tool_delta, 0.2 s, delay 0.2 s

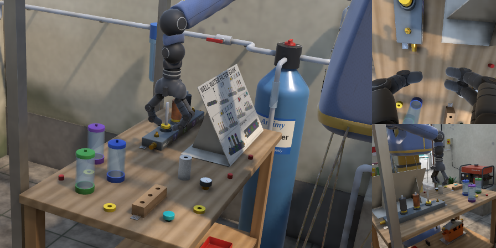R -8 669 1757, 0 100 0, 92 0 -40, 46, tips 0 -35 159, 15 33 160, -15 34 160. Base. Camera 798, 3 35 94, 100 -8 0

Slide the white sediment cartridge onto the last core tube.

R446568512500500500501t500500500i500501500m500501500
